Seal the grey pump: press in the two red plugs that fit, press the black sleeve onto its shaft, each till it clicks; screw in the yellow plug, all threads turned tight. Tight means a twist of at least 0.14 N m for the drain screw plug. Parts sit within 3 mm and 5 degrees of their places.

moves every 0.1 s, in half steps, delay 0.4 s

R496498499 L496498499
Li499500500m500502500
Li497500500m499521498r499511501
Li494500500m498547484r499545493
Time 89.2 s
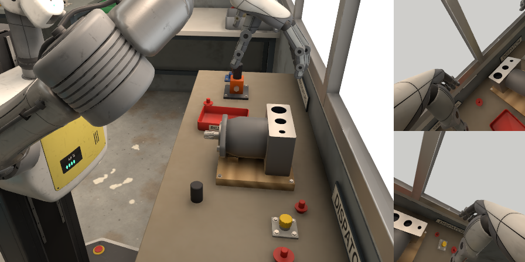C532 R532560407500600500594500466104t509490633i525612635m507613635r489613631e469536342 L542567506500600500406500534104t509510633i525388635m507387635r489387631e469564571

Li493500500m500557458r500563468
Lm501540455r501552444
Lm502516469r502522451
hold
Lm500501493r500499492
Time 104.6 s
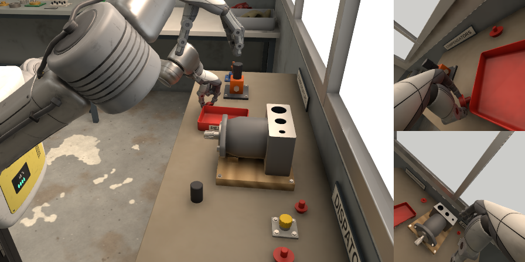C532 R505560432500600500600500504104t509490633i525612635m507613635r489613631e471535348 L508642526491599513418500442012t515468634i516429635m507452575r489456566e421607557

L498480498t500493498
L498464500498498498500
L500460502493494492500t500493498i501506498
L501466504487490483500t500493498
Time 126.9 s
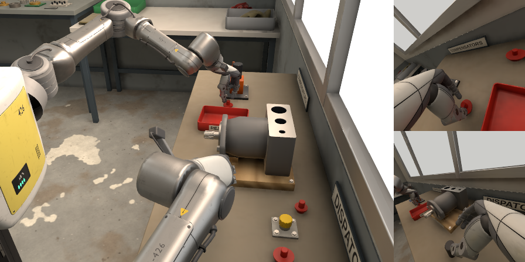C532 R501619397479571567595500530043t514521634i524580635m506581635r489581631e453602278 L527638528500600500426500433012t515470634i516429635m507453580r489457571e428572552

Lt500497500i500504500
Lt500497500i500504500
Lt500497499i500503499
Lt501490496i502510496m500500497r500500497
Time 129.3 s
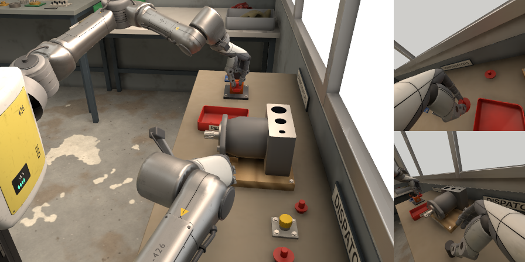C532 R501619397479571567595500530043t514521634i524580635m506581635r489581631e453602278 L532615510499600501413500451001t517462633i517438635m507451568r489453560e433564547

L524454403500526498500t501482493e549484451
L527462401498528500500t501482493e550482445
L527470399498528500500t501483494
L527478397500526500500t501483494
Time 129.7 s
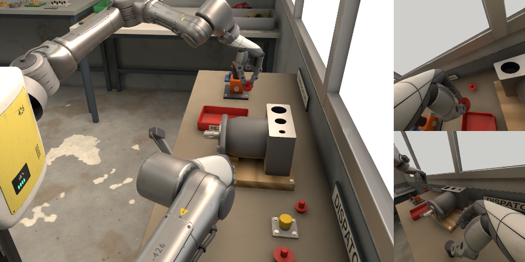C532 R501619397479571567595500530043t514521634i524580635m506581635r489581631e453602278 L538604490499600500405500469001t517462634i517438635m507451568r489453560e442560540

L527486401500526498500t501483494
L525490407498524498500t501483494
L521496417498522500500t501483494e540502445
L517498426498518500500t501483494e533500448
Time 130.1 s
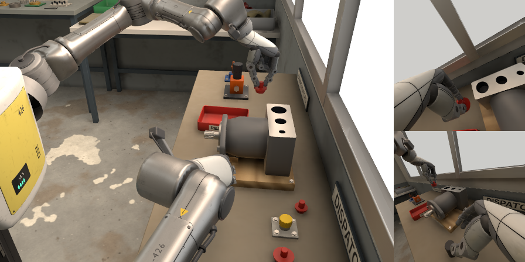C532 R501619397479571567595500530043t514521634i524580635m506581635r489581631e453602278 L544597469499600500401499488001t517462633i517438635m507451568r489453560e452556529

L515500438498516498500t501483494
L512506453500512498500t501483494
L508514469500508500500t501483494
L503520484498506500500t501483494
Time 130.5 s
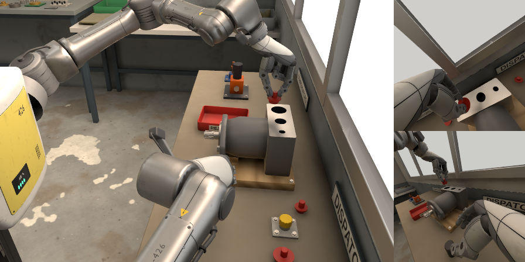C532 R501619397479571567595500530043t514521634i524580635m506581635r489581631e453602278 L550596450499600500400499505001t517462633i517438635m507451568r489453560e461556517

L499518496t501483494
L498510502t501483494
Lt501483494
Lt501483494
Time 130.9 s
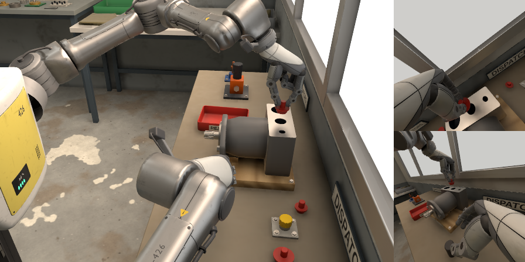C532 R501619397479571567595500530043t514521634i524580635m506581635r489581631e453602278 L553598441499600501401499513001t517462633i517438635m507451568r489453560e466557510

Lt501483494
Lt501483494
Lt501483494
Lt501483494
L495498503t501483494
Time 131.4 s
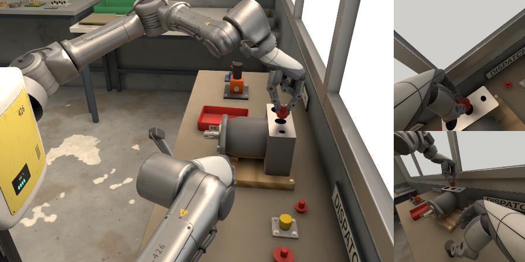C532 R501619397479571567595500530043t514521634i524580635m506581635r489581631e453602278 L553600441500600500401500514001t517462633i517438635m507451568r489453560e467559510

Lt501483494
L497498504t501483494
Lt500483494
Lt500483494
Lt500483494
Lt500483494
Lt500483494
Lt500483494
Lt500483494
Lt500483494
L496502501t500483494
L496506501t500483494
L496508501t500483494
L498510502t500483494
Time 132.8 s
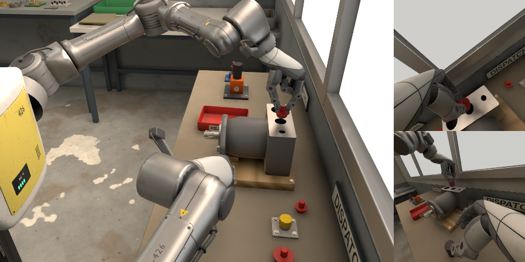C532 R501619397479571567595500530043t514521634i524580635m506581635r489581631e453602278 L553600441500600500401500514001t517462634i517438635m507451568r489453560e466559511

L498510502t500483494
L498510502t500483494
L498510502t500483494
L497510504t500483494
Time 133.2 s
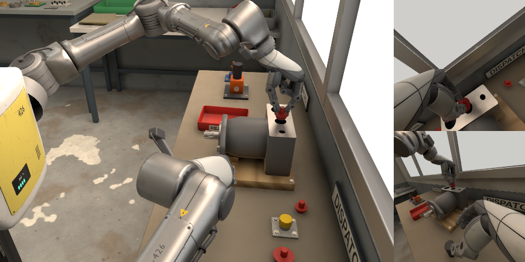C532 R501619397479571567595500530043t514521634i524580635m506581635r489581631e453602278 L552602441500600500401500514001t517462634i517438635m507451568r489453560e466560511

L498510502t500483494
L498510502t500483494
L498510502t500483494
L498510502t500483494
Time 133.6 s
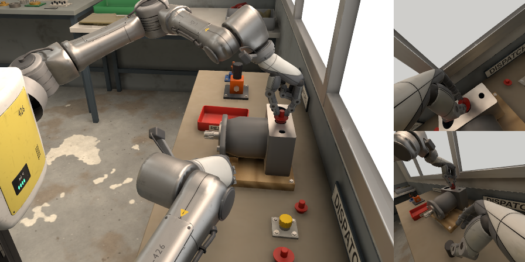C532 R501619397479571567595500530043t514521634i524580635m506581635r489581631e453602278 L553604441500600500401500514001t517462634i517438635m507451568r489453560e467561512

L498510502t500483494
L498514502t500483494
L498518502t500483494
L498522502t500483494
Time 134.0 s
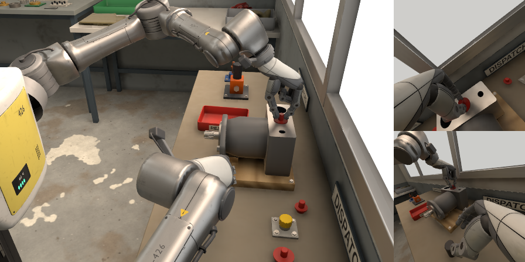C532 R501619397479571567595500530043t514521634i524580635m506581635r489581631e453602278 L553607441500600500401500514001t517462634i517438635m507451568r489453560e467562512

L498526502t500483494
L498530502t501483494
L498536502502500502500t501483494
L500538502t501483494e505510497
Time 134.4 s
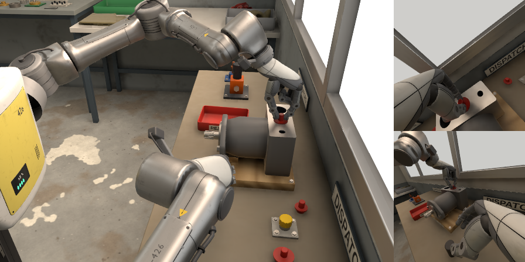C532 R501619397479571567595500530043t514521634i524580635m506581635r489581631e453602278 L552607441501600500401501514001t517461633i517438635m507451568r489453560e467563512

L500544500t501483494
L502502500500500502500t501483494
L500502502t501483494
Lt501483494
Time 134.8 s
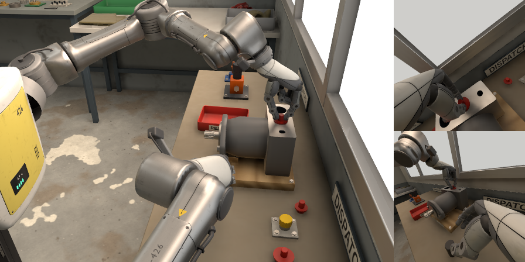C532 R501619397479571567595500530043t514521634i524580635m506581635r489581631e453603278 L552607441501600500401501514001t517461633i517437634m507451568r489453560e467564513

L496502501t502481494i503515495
Lt502481493
Lt502481494i503516494
L498502500502500500500t502482493i502517493
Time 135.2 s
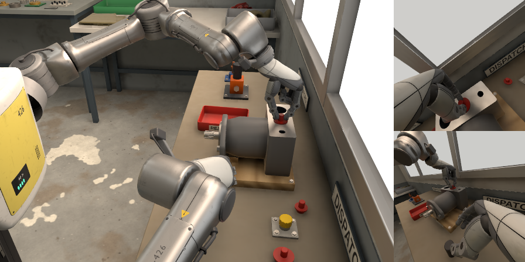C532 R501619397479571567595500530043t514521634i524580635m506581635r489581631e453603278 L553607441500600499401501514001t516463633i517439634m507451567r489453560e467563512

L498498500t502482493
L498494500t502482493
Lt502482494
Lt502481494
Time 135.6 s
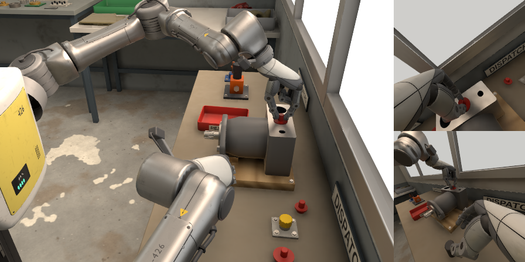C532 R501619397479571567595500530043t514521634i524580635m506581635r489581631e453602278 L553607442501600500401501513001t517462633i518438635m507451567r489453560e467562512

Lt502481493
Lt502481493
Lt502488496i502511496
Lt500497499i500503499
L498498502t500501500i500499500
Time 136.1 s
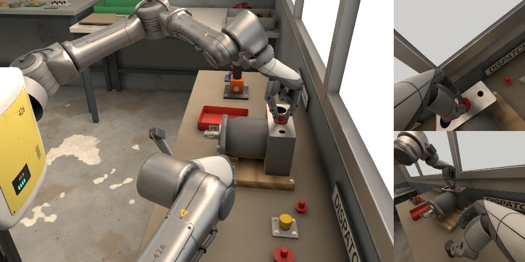C532 R501619397479571567595500530043t514521634i524580635m506581635r489581631e453602278 L553607441500600500401500514001t517462634i517438635m507451567r489453560e467562512

hold
L498490502t500501500
L498470502i500499500
L500452510t499503500i499497500
L510450541t499505500i499494500m500501505r500502504
L522460572m500501504r500501505
L528478594500500502500i500496500m500501508r500501506
L530494602m500500505r500501506
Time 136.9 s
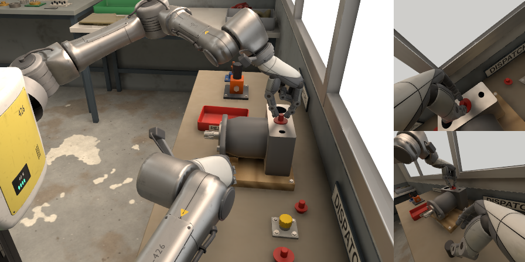C532 R501619397479571567595500530043t514521634i524580635m506581635r489581631e453602278 L553604441500600500401500514005t516465634i517436635m507451568r489453560e467561512

L530504602m499499504
L529514598m499500502r500501504
L528532592m500500502r500501502e494522521
L525548585m500500502
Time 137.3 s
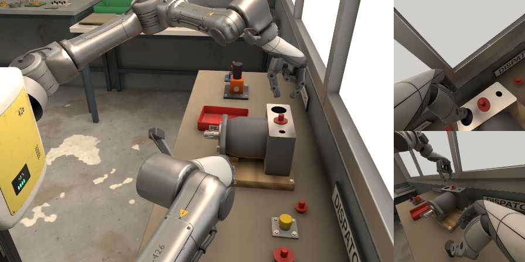C532 R501619397479571567595500530043t514521634i524580635m506581635r489581631e453602278 L557596454500600500401500514012t515469634i516430635m507453573r489455565e464559515

L521562574m500500502
L518566563m500500502
L514564552
L511556545m500500501
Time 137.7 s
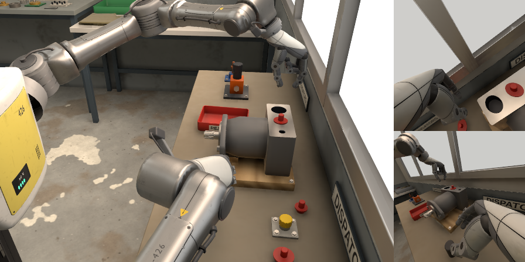C532 R501619397479571567595500530043t514521634i524580635m506581635r489581631e453602278 L563600474499600500401499514012t515469634i517429635m507453577r489456571e461563522

L510548539
L510540533
L507532526
L504524521
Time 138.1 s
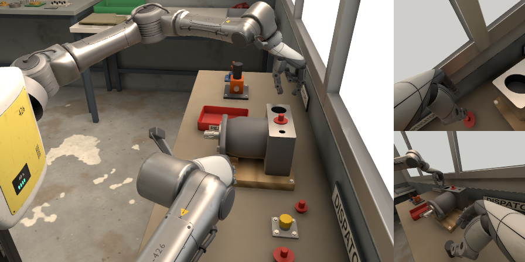C532 R501619397479571567595500530043t514521634i524580635m506581635r489581631e453602278 L568613488499600500401499514013t515469634i517429635m507453579r489457571e460571526

L501514515
L500510508
hold
hold
